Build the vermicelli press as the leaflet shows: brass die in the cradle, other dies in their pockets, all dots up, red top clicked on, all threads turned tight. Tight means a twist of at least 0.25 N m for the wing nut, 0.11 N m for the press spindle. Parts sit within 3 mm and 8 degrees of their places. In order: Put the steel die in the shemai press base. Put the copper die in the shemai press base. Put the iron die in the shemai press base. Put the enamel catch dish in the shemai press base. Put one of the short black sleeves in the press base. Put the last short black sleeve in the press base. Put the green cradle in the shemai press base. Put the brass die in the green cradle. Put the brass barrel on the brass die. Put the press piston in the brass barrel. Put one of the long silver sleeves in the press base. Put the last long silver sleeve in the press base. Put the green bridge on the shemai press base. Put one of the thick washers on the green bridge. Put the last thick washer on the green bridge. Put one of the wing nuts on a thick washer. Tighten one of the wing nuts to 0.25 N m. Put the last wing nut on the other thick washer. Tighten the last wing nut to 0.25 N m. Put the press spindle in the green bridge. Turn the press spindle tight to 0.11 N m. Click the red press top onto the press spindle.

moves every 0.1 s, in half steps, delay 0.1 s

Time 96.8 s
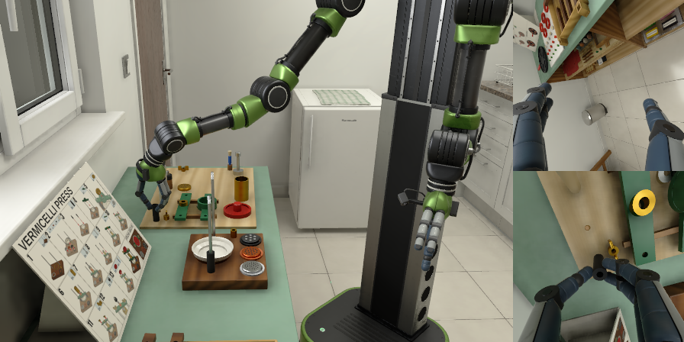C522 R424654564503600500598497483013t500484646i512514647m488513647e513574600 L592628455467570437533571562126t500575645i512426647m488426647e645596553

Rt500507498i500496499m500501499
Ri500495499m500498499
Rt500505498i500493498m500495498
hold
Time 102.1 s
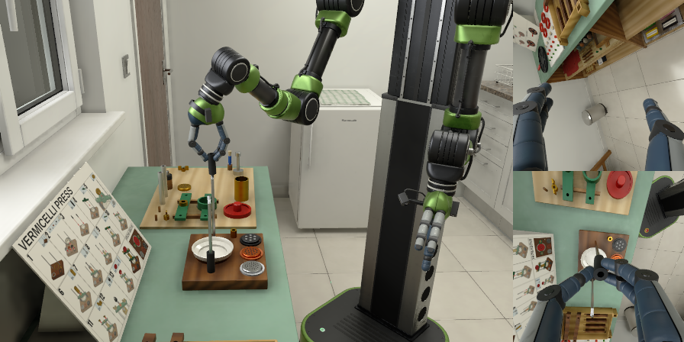C522 R472599526506600502597494524009t500487646i512512646m488513646e535581589 L592628455467570437533571562126t500575645i512426647m488426647e645596553

hold
R502508501499500502500
R503520502500500504500
R502528504498500503500
R502530504495500504500
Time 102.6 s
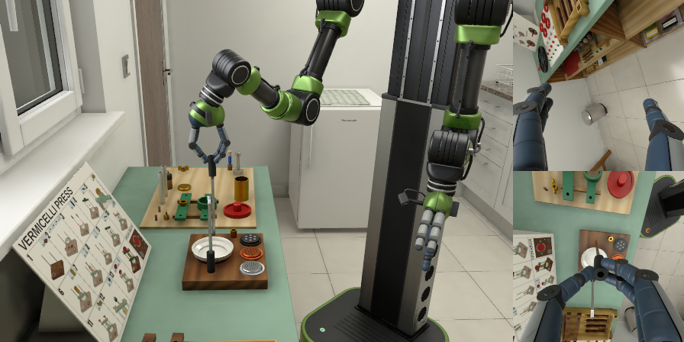C522 R472601526505600502597495524009t500487646i512512646m488513646e535581589 L592628455467570437533571562126t500575645i512426647m488426647e645596553

R502536505487500499500
R500542504477500496500
R500552509465502492500
R500558509458502490500
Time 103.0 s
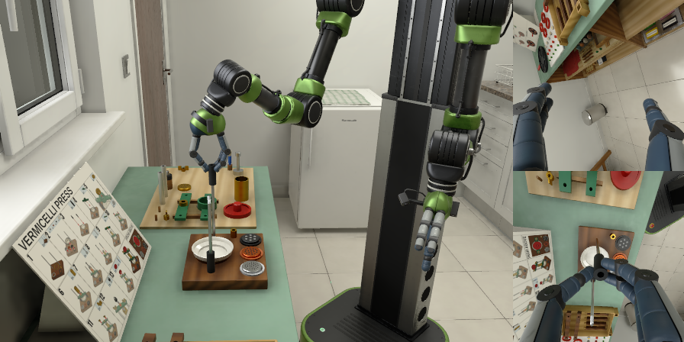C522 R472607526505600494597496524009t500487646i512512646m488513646e538584594 L592628455467570437533571562126t500575645i512426647m488426647e645596553

R500564509453502490500
R500568509451502489500
R501572507456502489500t500508497m500497499
R501578507462502490500
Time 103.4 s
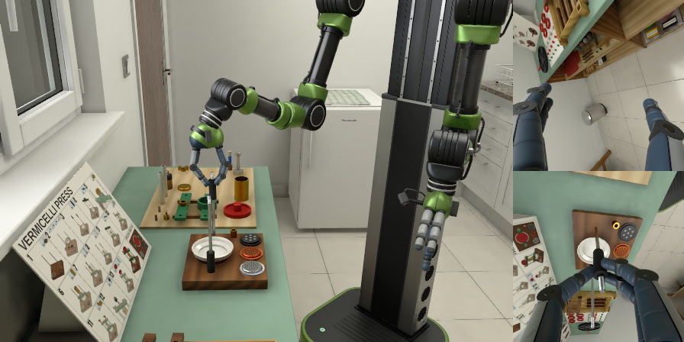C522 R472618527512594468597496524009t500486646i512512646m488514646e542590605 L592628455467570437533571562126t500575645i512426647m488426647e645596553

R501590503473502494500
R502602501
R502608501
R502602501
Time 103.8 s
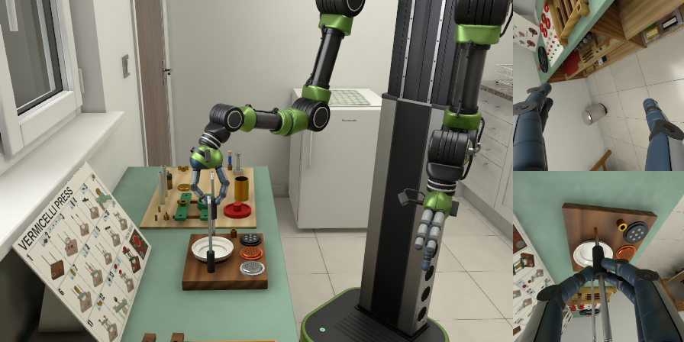C522 R472634527515588455597496524010t500486646i512513646m488515646e546593612 L592628455467570437533571562126t500575645i512426647m488426647e645596553

R502584501
R503562499
R501542498
R503530499
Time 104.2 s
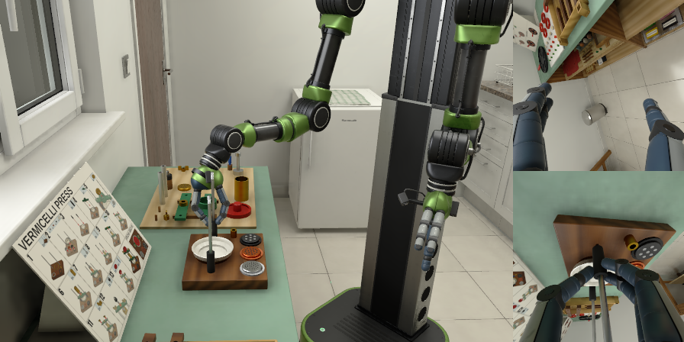C522 R472648527515588455597496524010t500486646i512513646m488515647e547593612 L592628455467570437533571562126t500575645i512426647m488426647e645596553

hold
R502510501m500494498
hold
hold
